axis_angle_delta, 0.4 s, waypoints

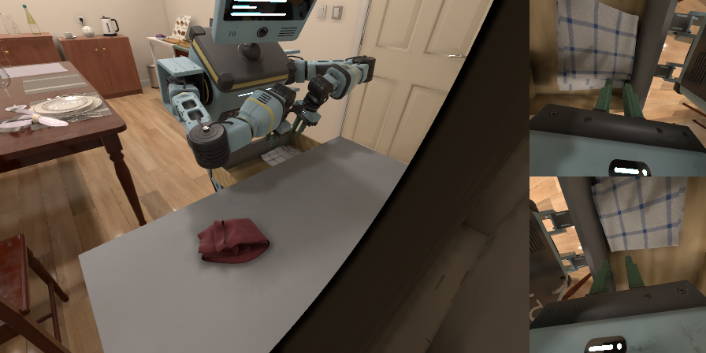R 296 -16 806, -33 9 -94, 94 5 -32, 27. L 302 120 806, -32 -17 -93, -95 5 32, 20. Base. Camera 930 -599 1253, -61 54 -58, 65 76 2

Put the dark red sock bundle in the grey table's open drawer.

right position: 6.8 -3.6 5.4; rotation: -0.12 -0.88 -0.46 7.0; gripper: 4.2
left position: 4.4 0.5 5.7; rotation: 0.16 -0.97 0.15 6.5
base: 0.0 0.0 0.0
